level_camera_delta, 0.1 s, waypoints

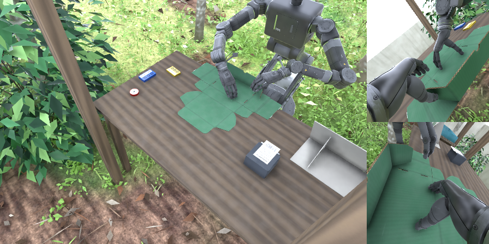R 277 1082 1141, 15 99 2, 39 -5 -92, 96, tips 15 -13 122, 21 106 124, 4 107 125, -13 107 122, -28 103 103. L 421 1022 1091, -43 89 -12, 86 45 26, 70, tips 15 -3 124, 21 -88 126, 4 -88 125, -12 -89 122, -28 -90 109. Base. Camera 1898, -1 77 64, 100 1 0

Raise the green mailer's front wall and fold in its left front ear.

R502517503502500499494t499505501i500500501m500493503r500499500l500500500 L461505552510491472497t499496500i500500500m500500500r500500500l500500500 B500500500
